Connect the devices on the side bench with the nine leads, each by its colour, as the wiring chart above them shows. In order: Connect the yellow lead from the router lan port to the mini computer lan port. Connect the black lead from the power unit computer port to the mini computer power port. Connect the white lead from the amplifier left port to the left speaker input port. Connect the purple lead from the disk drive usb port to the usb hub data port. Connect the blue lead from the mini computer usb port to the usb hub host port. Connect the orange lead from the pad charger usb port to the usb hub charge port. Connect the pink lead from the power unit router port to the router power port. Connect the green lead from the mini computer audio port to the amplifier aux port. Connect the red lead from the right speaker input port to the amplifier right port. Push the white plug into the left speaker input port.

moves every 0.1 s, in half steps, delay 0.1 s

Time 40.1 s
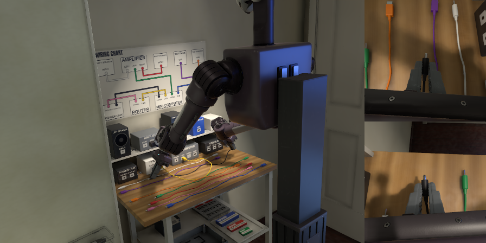C516 R561667670540583539570500428010e603602599 L450669595449583477458500591010e484598524

R450488464500466500500 L489490495500534500500
R447492464500466500500 L491490496500534500500
R444494465500466500500 L490490493500534500500
R442496464500464500500 L490488493500534500500
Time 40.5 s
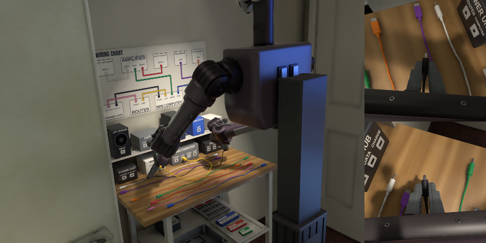C516 R549664662529582549586500449010e606604597 L447667594444583491484500599010e477596516

R442498464499464502500 L492488494500534500500
R444498465499466502500 L491490496500534500500
R444498465500466500500 L491492496500536500500
R444500465502466501500 L491496496500536500500
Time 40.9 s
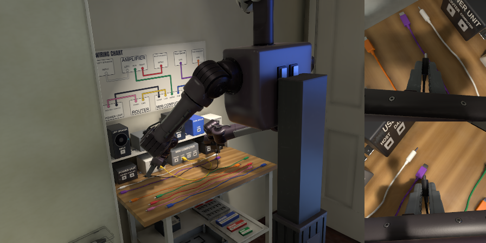C516 R536664655515583554597500474010e606605594 L445665593444583506511500599010e469591508

R442498464501466503500 L491498499500534500500
R442498464499466502500 L491498499500534500500
R445500463500466500500 L489500498500534500500
R445498463500464500500 L490502501500534500500
